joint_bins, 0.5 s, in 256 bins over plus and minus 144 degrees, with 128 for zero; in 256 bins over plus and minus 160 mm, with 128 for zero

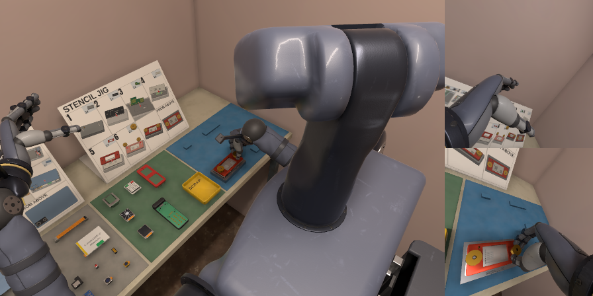R joints -6 27 6 117 6 -82 40, 447 -393 49, 0 1 -100, 82 -58 0, 18, tips 15 30 124, 24 64 125, 6 63 125, -10 43 56, -22 42 51. L joints 32 13 -4 113 60 -52 51, 586 75 441, 18 -98 -9, -95 -15 -29, 96, tips 15 12 123, 21 -106 124, 4 -106 125, -13 -107 122, -28 -104 102. Torso joints 797. Base. Camera -1 225 824, 46 -55 -70, -77 -64 0

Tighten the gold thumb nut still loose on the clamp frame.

132 123 126 127 118 121 137 8 128 129 128 128 128 128 128 128 128 128 128 128 128 128 128 128 128 128 128 128 128 128 255 128 128 128 128 128 128 128 128 128 128 128 128 128 128 128 128 128 128 128
